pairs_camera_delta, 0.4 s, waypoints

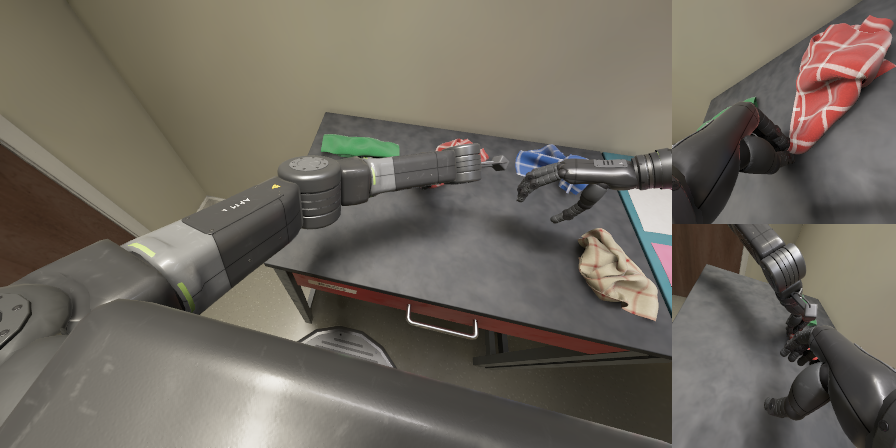R 427 -37 528, -28 58 76, -77 -61 18, 62, tips 15 8 124, 21 85 125, 4 85 125, -13 86 122, -28 88 110. L 250 -115 712, 0 48 88, 8 88 -48, 0, tips 13 -39 125, 22 -49 125, 4 -49 125, -13 -47 122, -27 -49 110. Base. Head 14 58. Camera 1409, -1 -52 -86

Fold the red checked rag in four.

R: position x=+0 y=+0 z=+0 grip=+1 thumb thumb_x=+0 thumb_y=+0 thumb_z=+0 index index_x=+0 index_y=+0 index_z=+0 middle middle_x=+0 middle_y=+0 middle_z=+0 ring ring_x=+0 ring_y=+0 ring_z=+0 little little_x=+0 little_y=+0 little_z=+0 | L: position x=+1 y=-18 z=-26 rotation rx=+1.2 ry=+0.8 rz=+1.6 thumb thumb_x=+4 thumb_y=-25 thumb_z=-10 index index_x=-2 index_y=+12 index_z=-5 middle middle_x=+0 middle_y=+6 middle_z=-3 ring ring_x=+0 ring_y=+0 ring_z=+0 little little_x=+0 little_y=+0 little_z=+0 | base forward=+0 left=+0 turn_left=+0.0
